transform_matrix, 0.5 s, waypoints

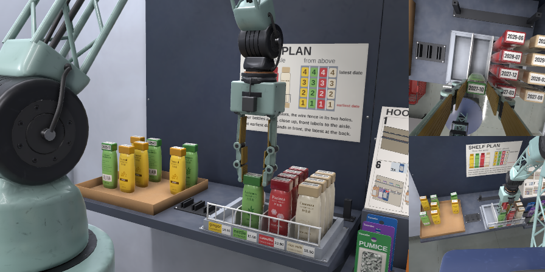R 637 -89 167, 0 0 -100, 0 -100 0, 55. Base. Camera -309 -500 453, 84 51 -18, 52 -86 2
matrix: 1.000 -0.002 -0.002 0.637 -0.002 -1.000 0.002 -0.089 -0.002 -0.002 -1.000 0.167; gripper: 0.055
base: 0.000 0.000 0.000

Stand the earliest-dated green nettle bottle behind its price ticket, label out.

matrix: 1.000 -0.002 -0.003 0.641 -0.002 -1.000 0.002 -0.082 -0.003 -0.002 -1.000 0.188
